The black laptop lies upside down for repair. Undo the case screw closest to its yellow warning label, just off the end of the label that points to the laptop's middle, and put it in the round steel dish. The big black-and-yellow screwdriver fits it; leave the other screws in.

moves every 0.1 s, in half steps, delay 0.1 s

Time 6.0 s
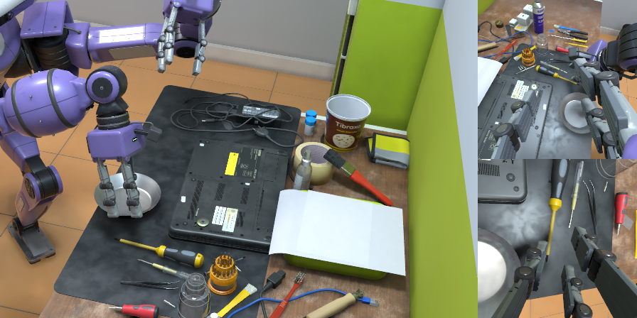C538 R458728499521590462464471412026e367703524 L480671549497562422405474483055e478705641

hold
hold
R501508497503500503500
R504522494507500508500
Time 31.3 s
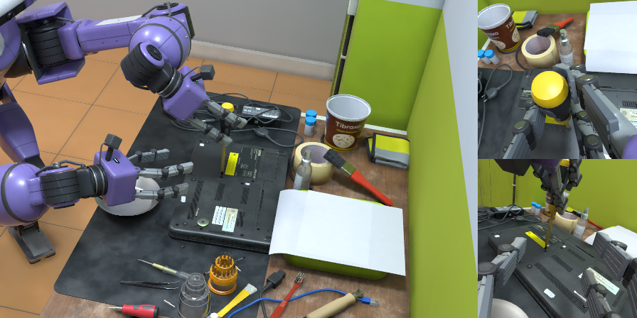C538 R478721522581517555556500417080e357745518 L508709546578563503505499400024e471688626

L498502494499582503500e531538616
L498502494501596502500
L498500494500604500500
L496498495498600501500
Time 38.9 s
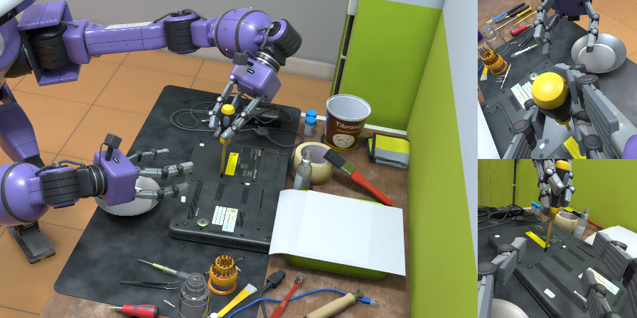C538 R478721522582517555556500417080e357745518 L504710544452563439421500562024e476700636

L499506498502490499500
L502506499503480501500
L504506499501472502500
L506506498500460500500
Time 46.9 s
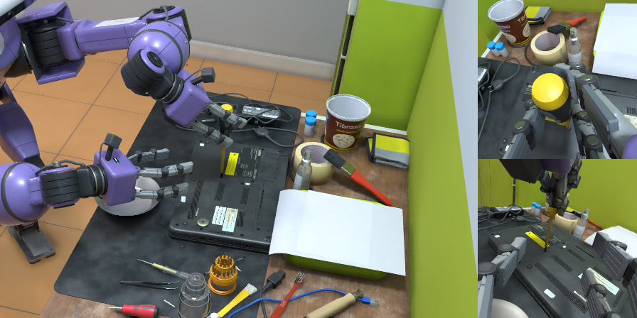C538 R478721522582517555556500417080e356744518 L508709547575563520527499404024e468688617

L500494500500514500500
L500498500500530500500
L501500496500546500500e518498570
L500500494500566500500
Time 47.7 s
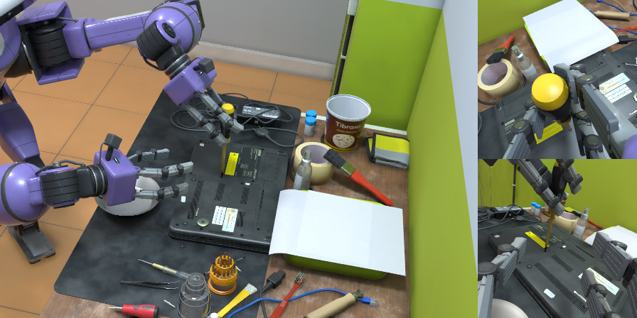C538 R478721522582517555556500417080e356745518 L508709545561564453439500421024e475696654

L494496496498588501500
L495498497498584501500
L495498497499580503500
L497496499498578501500
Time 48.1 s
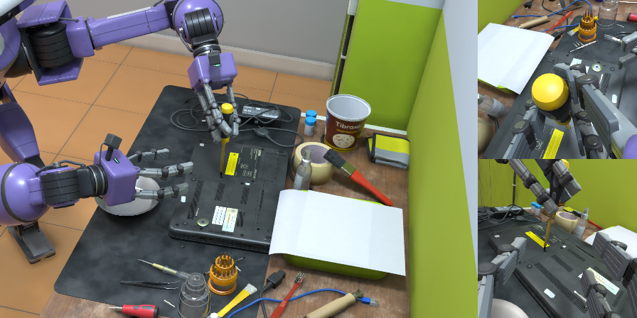C538 R478721522582517555556500417080e356745518 L506709544525564427406500467024e474699666

L497498499498578501500
L497500499500582500500
L495498497500582500500
L493498498498570501500
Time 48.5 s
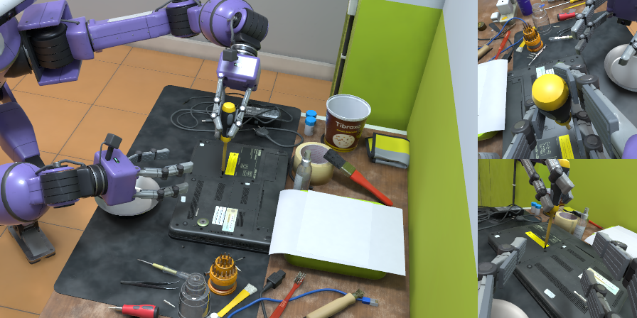C538 R478721522582517555556500417080e356744518 L506709544478563426404500528024e476700659

L493500498500554500500
L496500499500536500500
L496502499500520500500
L498504501502510499500
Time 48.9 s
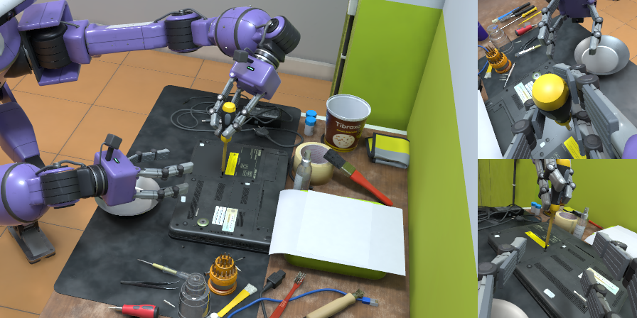C538 R478721522582517555556500417080e356744518 L505708544453562437420500560024e476700638

L499506498
L499508498
L500510500
hold
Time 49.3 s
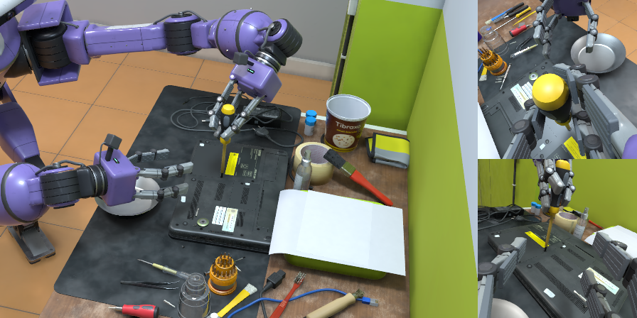C538 R478721522582517555556500417080e356744518 L504709544451563439422500562024e476700635

hold
L499506498503496501500e498494513
L499506498502490499500
L499506498502480499500
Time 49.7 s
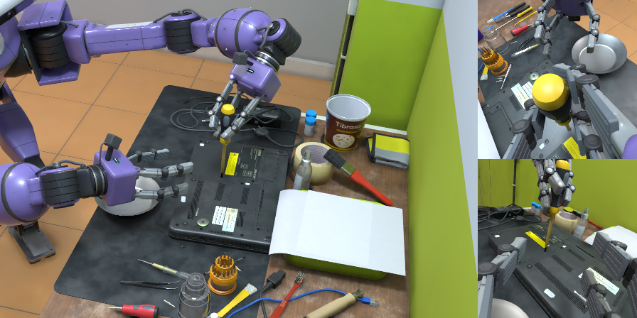C538 R478721522581517555556500417080e356744518 L504709544453563438420500560024e476700636

L504506499502470499500
L506506498503460501500
L506506498503450501500
L506506500502440499500
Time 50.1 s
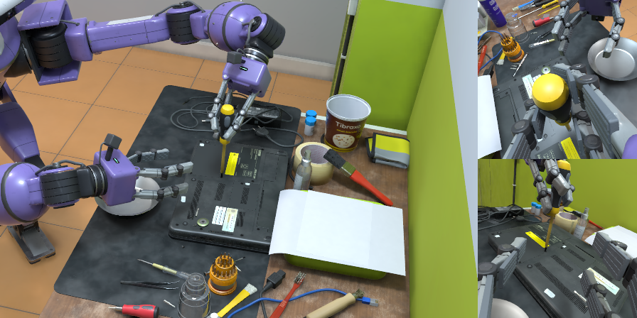C538 R478721522581517555556500417080e356744518 L505709544471563428407500538024e477700649

L509508501502432499500
L509508501503426501500
L509508501503424501500
L507508502501424502500
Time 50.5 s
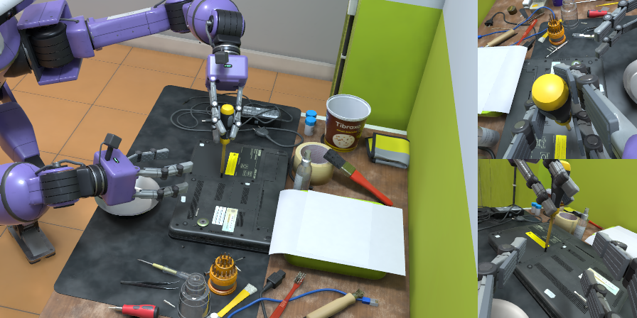C538 R478721522581517556556500417080e357744518 L506709544517564425402500478024e474700666

L508508504501422502500
L508508504501420502500
L508508504503420501500e506482429
L506508504501420502500e503476411
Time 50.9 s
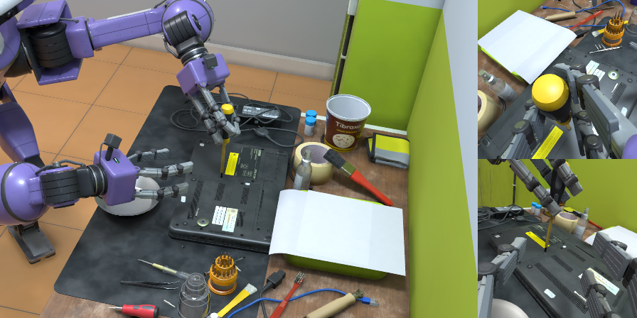C538 R478721522581517555556500417080e357744518 L508709545556563447432500427024e475697657

L506506504500420500500
L504506505500422500500
L504506507500424500500
L502506506500432500500
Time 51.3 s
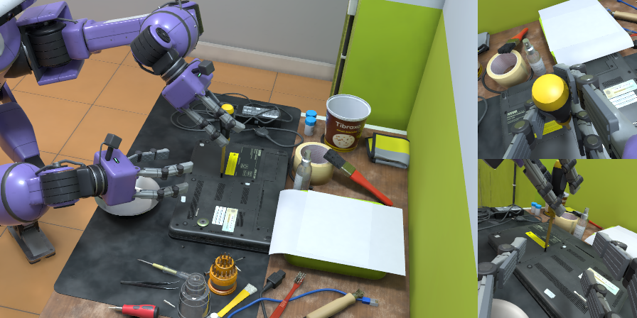C538 R478721522582517555556500417080e357745518 L508709546576564487484499401024e474693634

L502506506502442499500e479488414
L499506504502454499500
L501506504500464500500e481486454
L501506504500476500500
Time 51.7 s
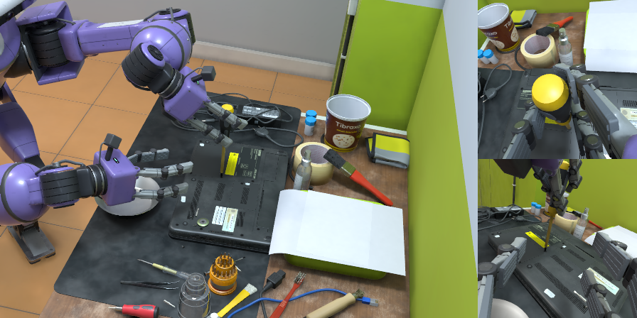C538 R478721522582517555556500417080e356745518 L508709547576564513517500401024e471692621

L501506502500486500500e489484485
L501500502500492500500
L502494499502498499500
L502492499502506499500
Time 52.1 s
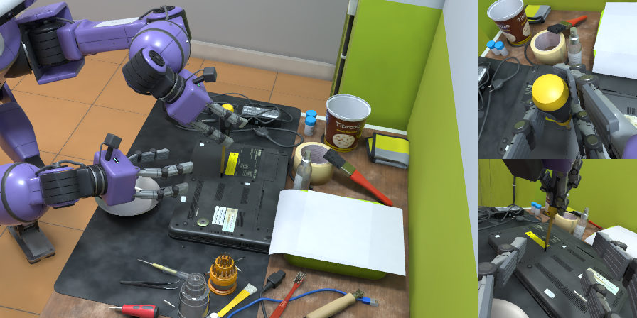C538 R478721522582517555556500417080e357745517 L508709547574564520526500404024e468688617

L499494498500516500500
L499498498498532501500
L501500496498548501500
L500500494501566502500
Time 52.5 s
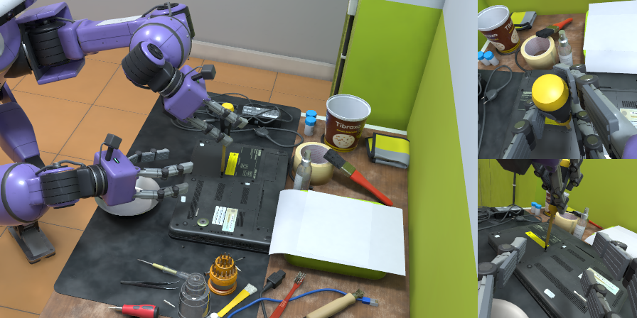C538 R478721522581517555556500417080e357745517 L508709546577563502503500400024e471689627

L499502492501584502500
L498502492499598503500e524546633
L496500493499604503500
L496498493498598501500
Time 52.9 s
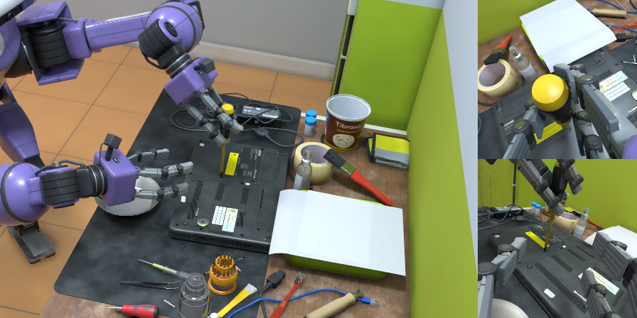C538 R478721522582517555556500417080e356745517 L508709544560565452437500422024e476697653

L492496496498590501500
L493496498498586501500
L495496497498582501500
L497498497498578501500
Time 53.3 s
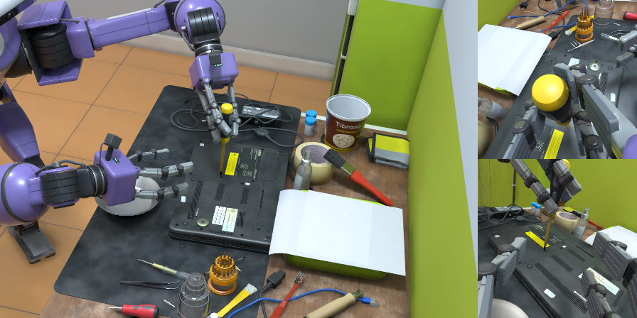C538 R478721522582517555556500417080e356745518 L506709544523565427405500470024e475700665

L495498497498578501500
L494500500501582502500e510496427
L494498500500580500500
L493496498498568501500
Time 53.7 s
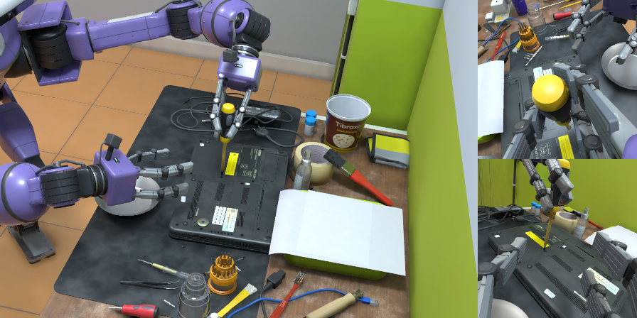C538 R478721522582517555556500417080e356745517 L505709544476564427405499531024e476700657

L494502500500550500500
L496502499500532500500
L496500499500518500500
L497504499
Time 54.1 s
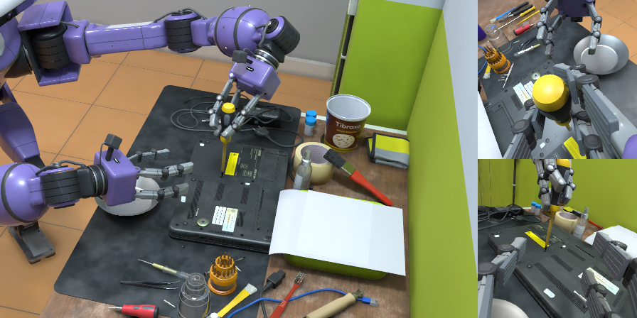C538 R478721522582517555556500417080e356745517 L504708544453563438421500561024e476700637

L498508501502502499500
L500508500
L500506500
hold
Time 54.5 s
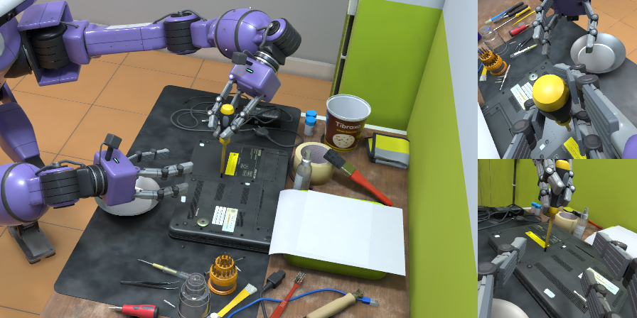C538 R478721522582517555556500417080e356745517 L504709544452564440422500562024e476700635

hold
hold
L502506499501496502500
L502506499501490502500
L504506499501480502500
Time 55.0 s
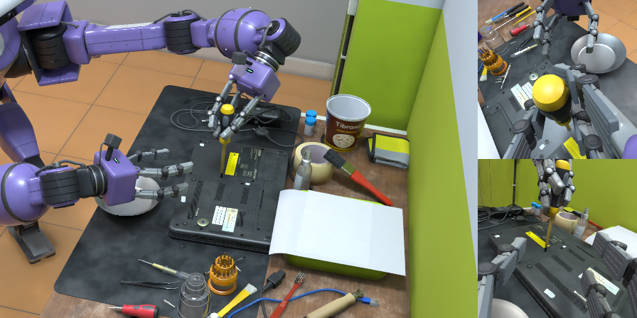C538 R478721522581517555556500417080e357745517 L504709544453563438420500561024e476700638

L504506499502470499500
L504506499502460499500
L506506498500450500500
L508508499501440502500
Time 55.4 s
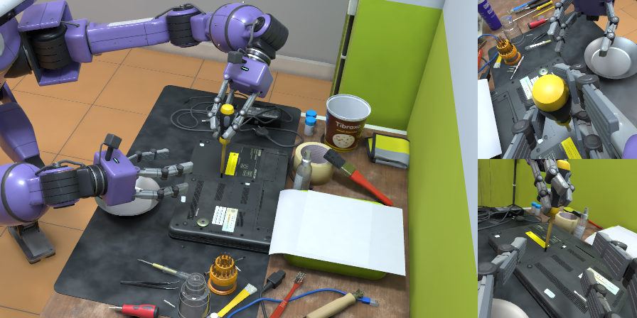C538 R478721522581517555556500417080e357745517 L505709544471563428407500538024e477701654

L508508499503432501500
L508508499503426501500
L507508502503424501500
L508510504503424501500
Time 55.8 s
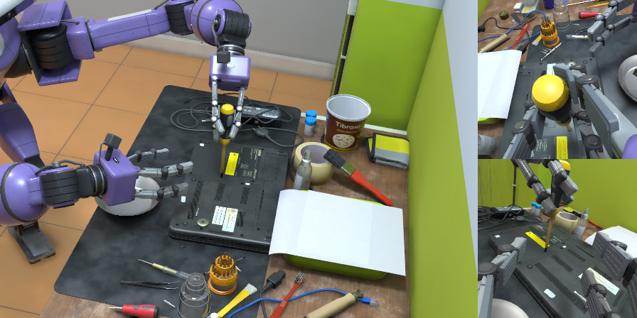C538 R478721522581517556556500417080e357745517 L506709543506563423400500493024e475701665

L507510502503422501500
L507508502501420502500e506484452
L508508504501420502500e506480433
L508508506501420502500
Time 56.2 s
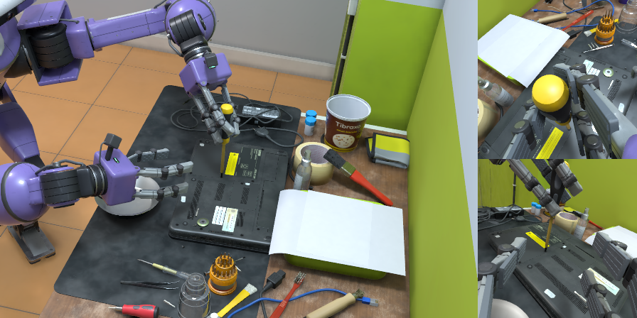C538 R478720522581517556556500417080e357745518 L507709544552563443426500433024e475698657

L506508504501418502500
L506506504500420500500
L504506505502424499500
L502506506502434499500e481484401
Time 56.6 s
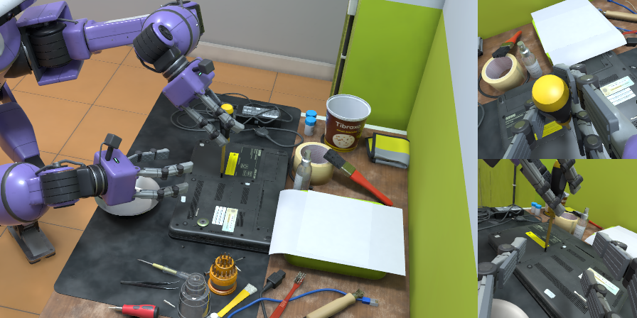C538 R478721522581517555556500417080e357745517 L508709546575564482477499403024e474694633

L500506506499444498500
L500506506499454498500
L501508504502464499500e479480454
L503506501502474499500e480474471
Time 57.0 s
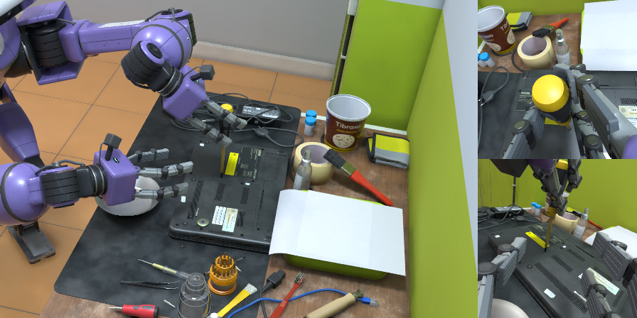C538 R478721522582517555556500417080e356745518 L508709547577563510513499401024e471693621

L503506501500484500500e486480483
L503500501
L503494501
L503492501500506500500
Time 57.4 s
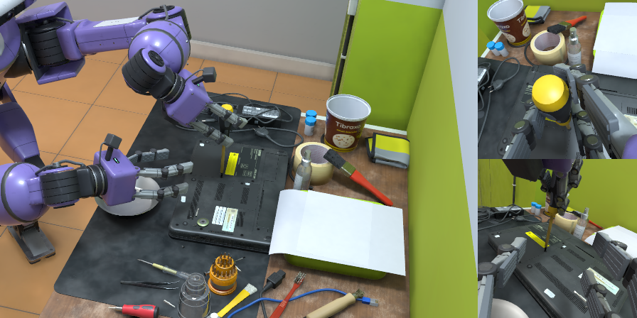C538 R478721522582517555556500417080e356745518 L508709547575564520526500404024e468688617

L500494500500516500500
L499498498500532500500
L500500494500548500500
L502502493501566502500
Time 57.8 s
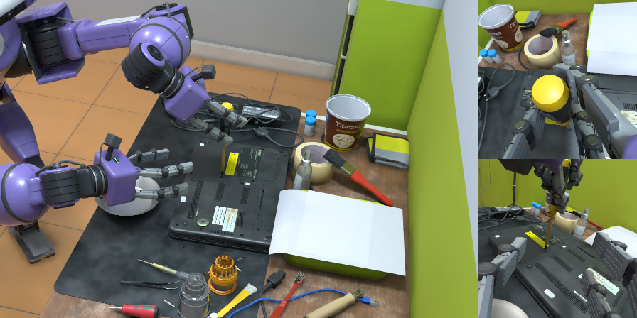C538 R478721522581517555556500417080e357745518 L508708547577563510513500401024e470688622

L499502492499582503500e530536619
L498500492499596503500e524546633
L496500493500604500500
L494498494498600501500
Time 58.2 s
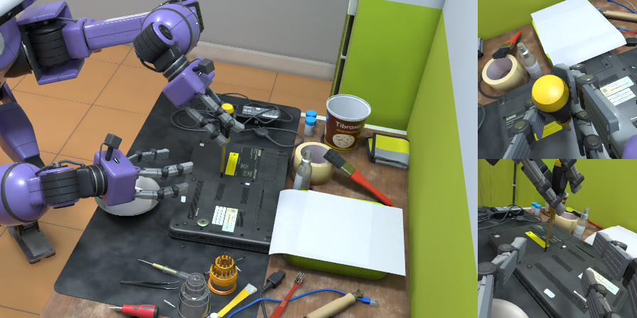C538 R478721522582517555556500417080e356744518 L508709545569564465454500411024e475695646

L492496496499592503500
L495496497499586503500
L495498497498580501500
L495498497498578501500
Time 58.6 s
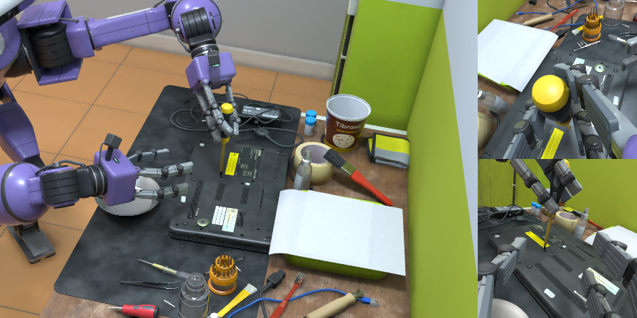C538 R478721522582517555556500417080e356744518 L506709544523565427405500470024e475700666

L495498497498578501500
L496498499498582501500
L494500500498580501500e511496402
L493500498500568500500
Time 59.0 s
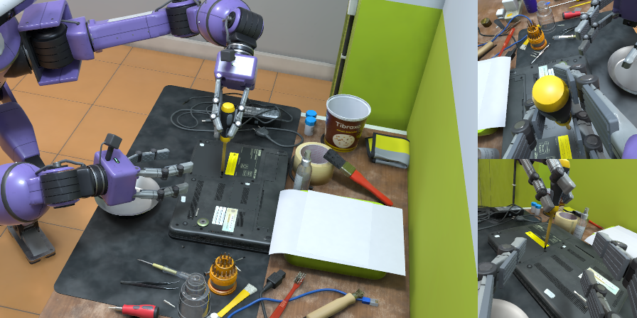C538 R478721522582517555556500417080e356745517 L505708544476564427405500531024e477700652

L493496498500550500500
L494500500500532500500
L496502501500518500500
L500504500
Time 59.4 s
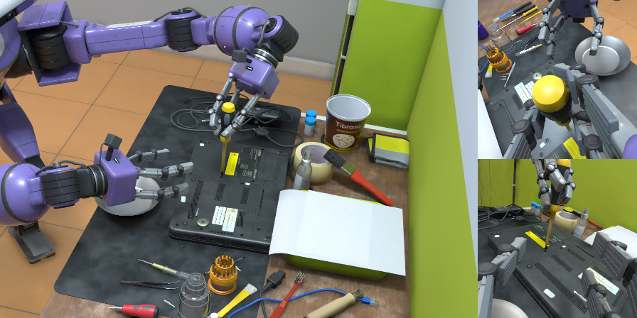C538 R478721522582517555556500417080e357745517 L504708544454563437420500560024e476700638

L499506498
L500508500
L500508500
hold
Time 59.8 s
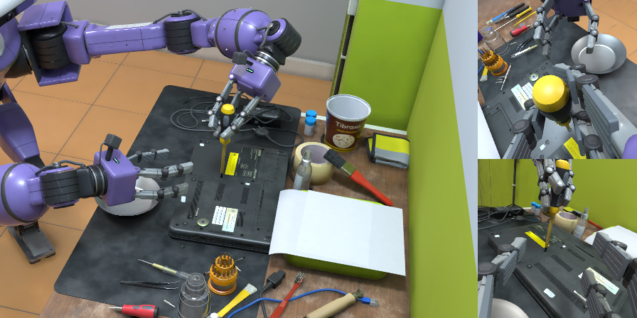C538 R478721522582517555556500417080e356745517 L504709544452563439421500562024e476700636

hold
hold
L502508499503496501500
L502508499503490501500
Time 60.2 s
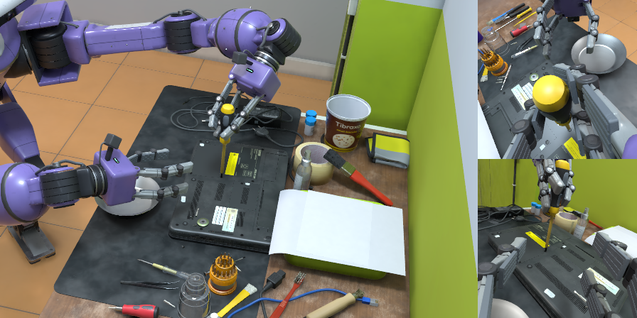C538 R478721522582517555556500417080e357745517 L504709544452563439421500562024e476700636

L504508499503480501500
L504508499503470501500
L506508498503460501500
L506508500503450501500
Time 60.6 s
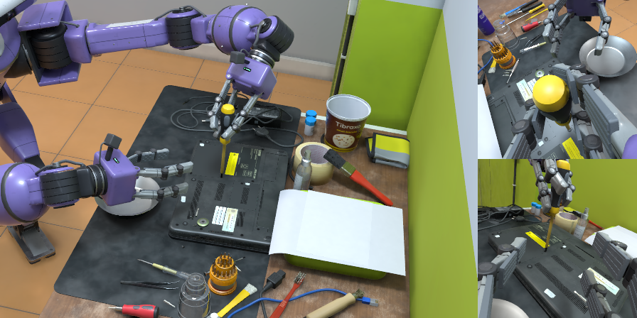C538 R478721522581517555556500417080e357745517 L504709544461563433413500550024e477701645

L506508500503440501500
L507508502503432501500
L507510502503426501500
L507510502503424501500
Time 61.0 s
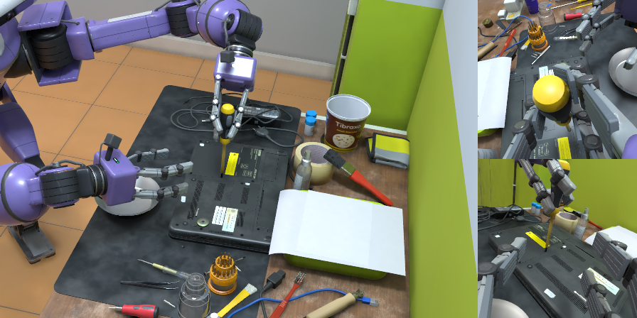C538 R478721522581517556556500417080e357745517 L506709544494563422400500507024e475701662

L507510502503424501500
L509510501503422501500e502488479
L509510503501420502500
L508508504501420502500
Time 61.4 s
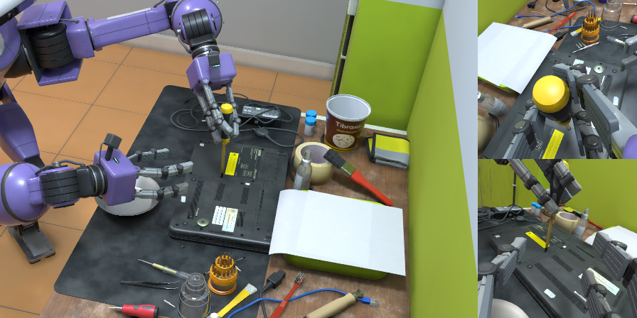C538 R478721522581517556556500417080e357745517 L507709544538563433413500451024e475699665

L508508504501420502500
L506508504501418502500
L504508505500420500500e494482389
L504508505502424499500e485478394
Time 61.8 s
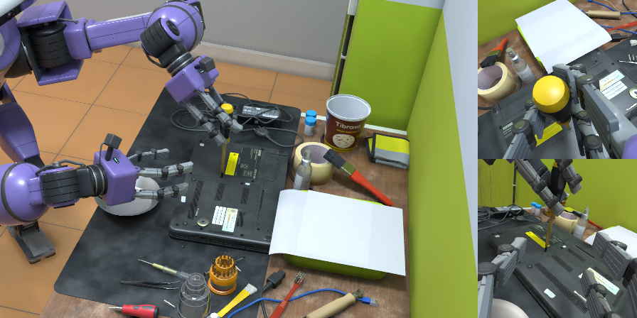C538 R478721522581517555556500417080e357745517 L508709545569564466457499410024e476696646

L502508506500434500500
L502506506500444500500
L501508504500454500500
L501508502502464499500e480486452
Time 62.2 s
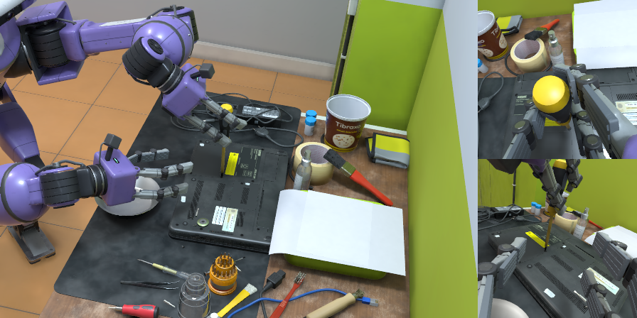C538 R478721522582517555556500417080e356745518 L508709547577564507510499401023e471692621

L501508502502476499500e481476468
L501506502500484500500e487480485
L503500501500492500500
L503494501
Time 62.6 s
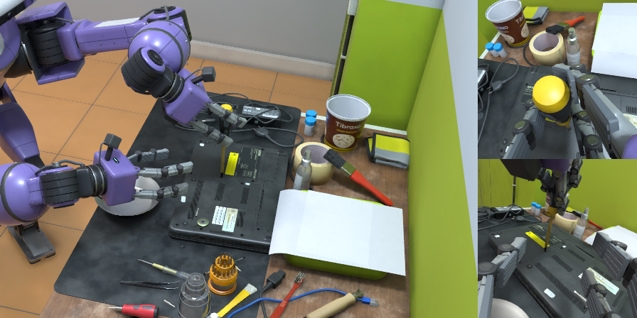C538 R478721522582517555556500417080e356744518 L508709547575563520527499404023e468688617

L503494501500506500500
L500494500500516500500
L499498498500532500500
L500500494500548500500
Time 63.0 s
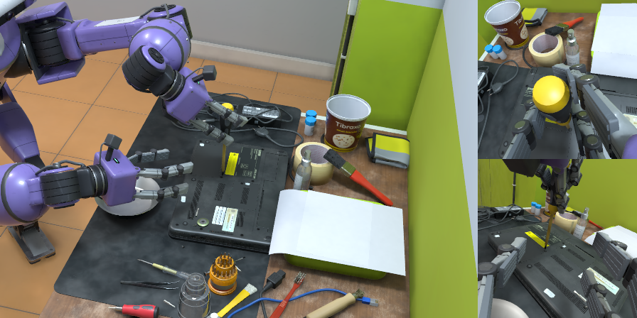C538 R478721522581517555556500417080e356745518 L508708547576563516521500402023e468688619

L502500493499566503500
L499502492499584503500e530536619
L498502492499598503500e524548635
L496500493500604500500
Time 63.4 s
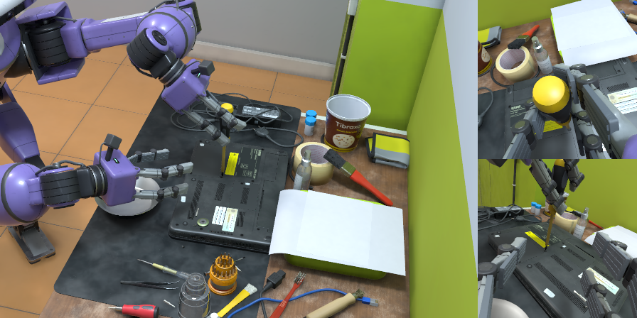C538 R478721522582517555556500417080e356745518 L508709545574564478472500404023e474692639

L494496496498598501500
L492496496498590501500
L494498496498586501500
L497498497499582503500
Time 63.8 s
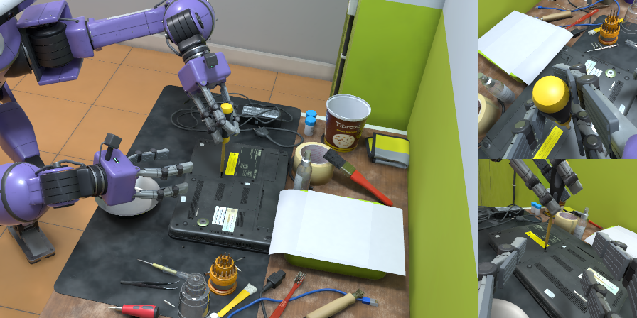C538 R478721522582517555556500417080e356744518 L507709544540564435415500448023e475699663

L497498499499578503500
L495498497498578501500
L493498498498582501500e511500429
L494498500498580501500
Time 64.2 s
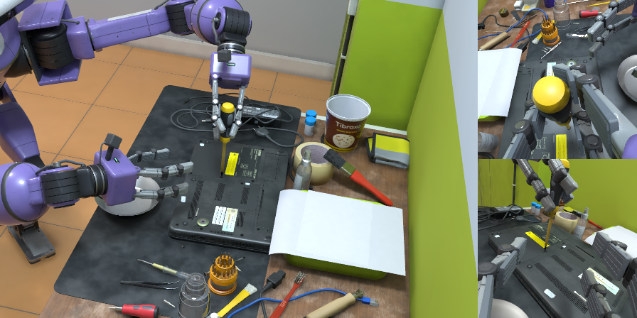C538 R478721522582517555556500417080e356744518 L506709544494564423400499507023e475701662

L494498500500568500500
L494502500502550499500
L496500499500532500500
L497502499500518500500
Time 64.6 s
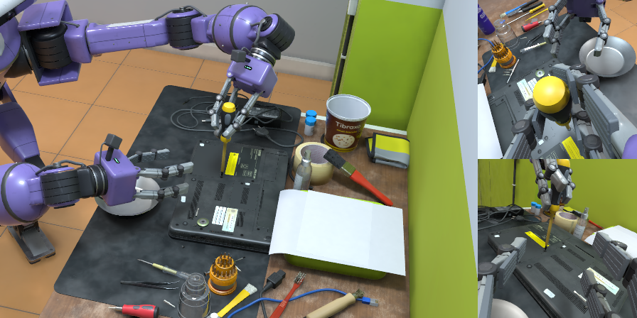C538 R478721522582517555556500417080e356745518 L505708544457563436417499556023e477700640

L498506501
L500508500
L501508502
L500508500
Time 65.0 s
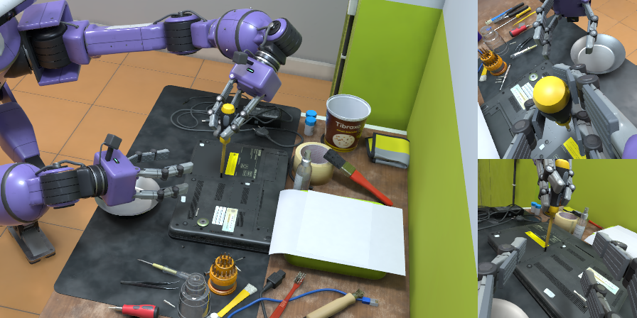C538 R478721522582517555556500417080e356744518 L504709544452563439422500562023e476700635

hold
hold
L501504497
L502500499
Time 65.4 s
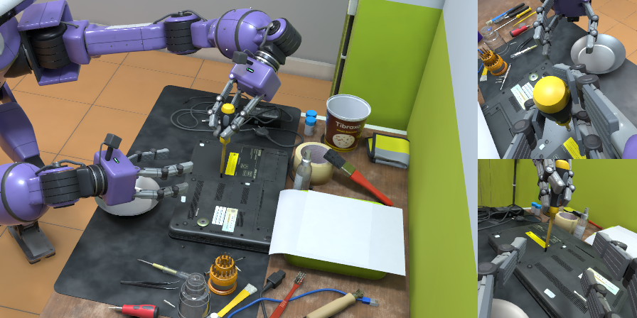C538 R478721522582517555556500417080e356744518 L504709544452563439422500562023e476700636

L500496500502500499500
L500492500
L500496500502498499500
L500502500
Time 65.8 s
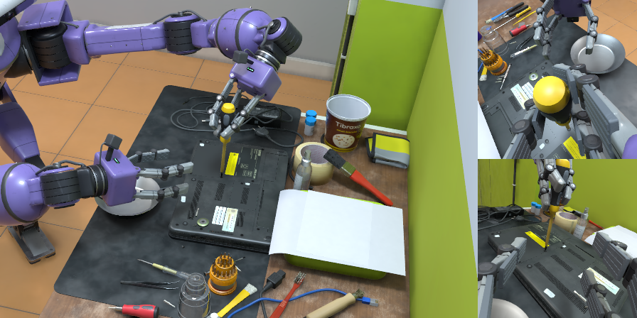C538 R478721522581517555556500417080e356745518 L504708544452564440422499562023e476700634

L500506500
L500506500
L500506500
L500508500
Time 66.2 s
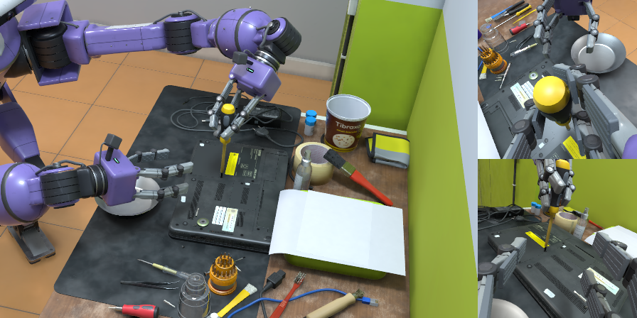C538 R478721522582517555556500417080e356744518 L504709544452564440421499561023e476700635

hold
hold
L501508497502496499500
L499508496502490499500
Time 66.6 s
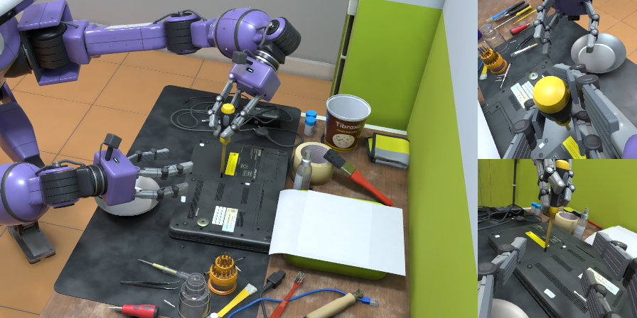C538 R478721522582517555556500417080e356744518 L504709544452564439421499561023e476700636

L501508497502482499500
L503508497502472499500
L505508496501460502500e499494576
L508508498501450502500e495494583
